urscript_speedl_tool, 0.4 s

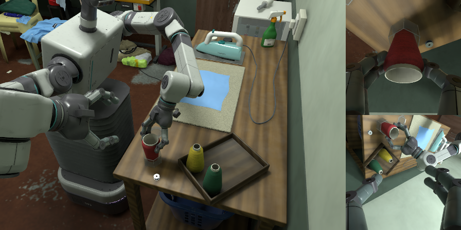R -147 424 449, 46 65 61, -11 -64 76, 74, tips 0 -46 146, 12 45 147, -12 45 147. L -78 699 623, -35 90 -27, 60 0 -80, 52, tips 0 36 146, 12 -33 147, -12 -32 147. Camera 800, 0 67 74, 100 0 0

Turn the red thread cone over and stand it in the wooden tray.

speedl(in_tool([0.000, 0.000, 0.000, 0.00, 0.00, 0.00]), a=5) # right
rq_move(105) # right
set_thumb([0.000, 0.000, 0.000]) # right
set_index([0.000, 0.000, 0.000]) # right
set_middle([0.000, 0.000, 0.000]) # right
speedl(in_tool([0.000, 0.000, 0.000, 0.00, 0.00, 0.00]), a=5) # left
rq_move(186) # left
set_thumb([0.000, -0.036, -0.010]) # left
set_index([0.000, 0.023, -0.007]) # left
set_middle([0.000, 0.023, -0.007]) # left
